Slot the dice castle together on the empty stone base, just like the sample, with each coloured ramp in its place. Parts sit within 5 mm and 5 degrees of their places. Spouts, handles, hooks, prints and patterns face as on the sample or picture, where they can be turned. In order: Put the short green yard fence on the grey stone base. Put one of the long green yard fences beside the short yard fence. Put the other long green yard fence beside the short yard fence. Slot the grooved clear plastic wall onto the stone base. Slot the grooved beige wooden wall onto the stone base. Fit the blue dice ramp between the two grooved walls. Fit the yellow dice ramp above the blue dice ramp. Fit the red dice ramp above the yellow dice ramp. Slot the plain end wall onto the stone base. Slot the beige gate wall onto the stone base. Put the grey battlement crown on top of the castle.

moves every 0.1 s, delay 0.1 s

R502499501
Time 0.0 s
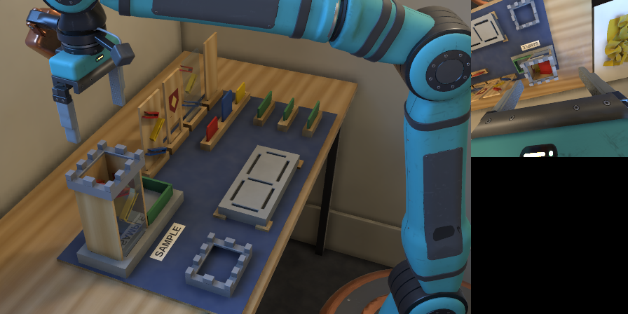C536 R448614439500600500459500409110

R504499504
R507500509500501500500
R513503517500503500500
R520508527500506500500
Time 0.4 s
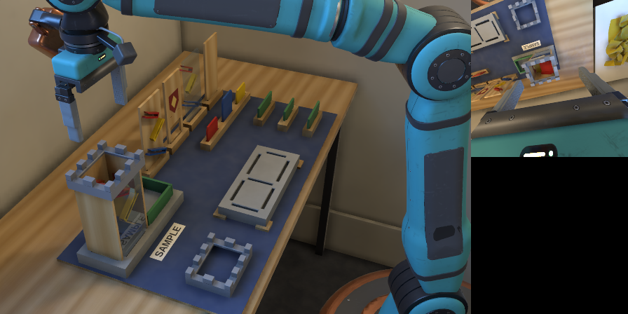C536 R450615441500600500458500409110

R527514537500510500500
R531518544500513501489
R534522548500516501500
R536524550500517500485
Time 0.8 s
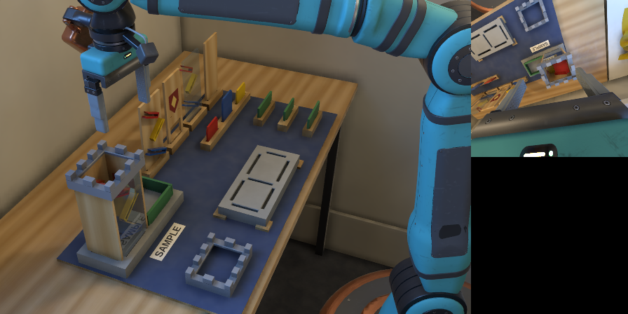C536 R459621455500600500446500416099

R537525552500517500500
R537525552501517500486
R537525552501517500500
R537525552501517500485
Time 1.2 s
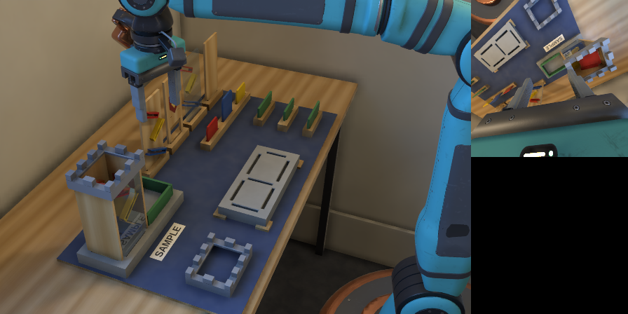C536 R471630473500600499430499429070

R537525552501517500500
R537525552501516500486
R537525552501517500500
R536525552501517499488
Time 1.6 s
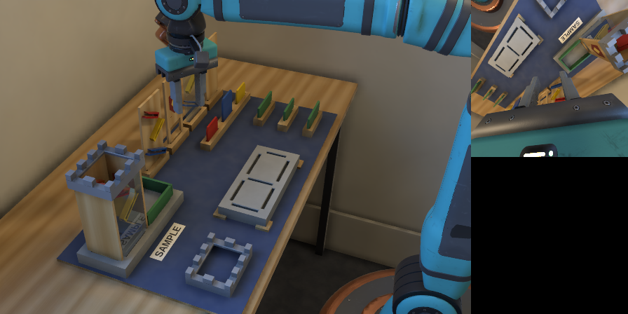C536 R484639491500600499417499444041

R536525552501517499500
R536525552501517499500
R537525552501517500500
R537526552501517500500
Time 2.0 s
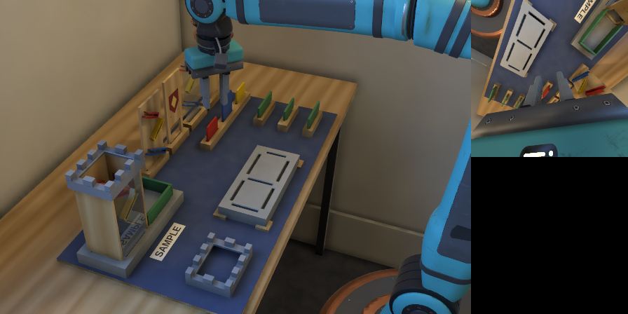C536 R496649509500600499407500463028

R536526552501517500500
R536525552501516500500
R536525552501516500500
R536525552501517500500
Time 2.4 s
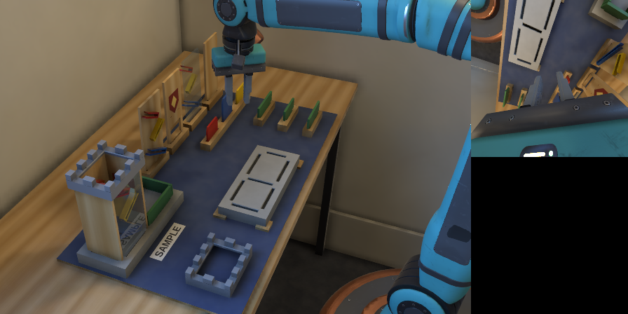C536 R508658527499600500402499482028

R536526552501517499500
R536526552500517499500
R536527552500517499500
R536527552501517500500
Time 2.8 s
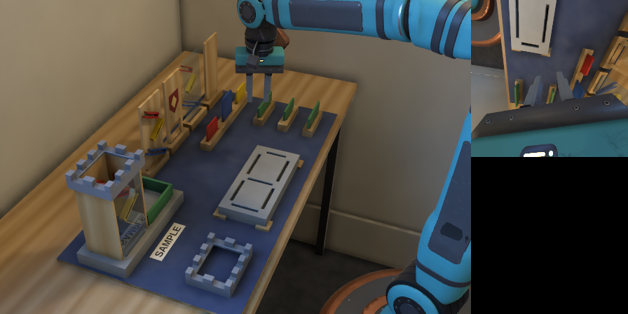C536 R520667545500600499400500502028

R536526552501517500500
R536525552501517499500
R535525550501517499500
R532525547501516499500
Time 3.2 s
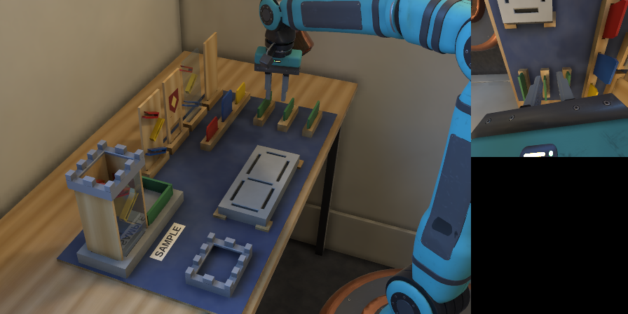C536 R532677563500600499403500523028

R527526539501513499500
R520529529501510499500
R512529517501506500500
R506528508
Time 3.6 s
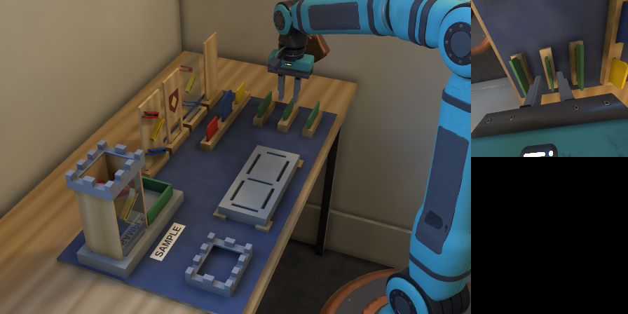C536 R539687575500600499407500536028

R502521502
R501515500
R500509499
hold
